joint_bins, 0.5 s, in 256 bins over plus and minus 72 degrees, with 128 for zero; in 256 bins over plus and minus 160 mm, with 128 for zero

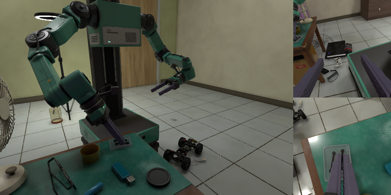R joints 31 52 -52 60 -80 50 -75, 501 -250 22, 27 43 -86, 85 -53 0, 3. L joints -11 40 -10 106 104 -83 85, 294 95 87, -20 -91 -37, -97 23 -5, 80. Torso joints 460. Camera 932 -483 318, -75 59 -29, 62 78 -1

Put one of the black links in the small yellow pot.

134 134 124 139 118 132 148 1 128 128 128 128 128 128 128 255 128
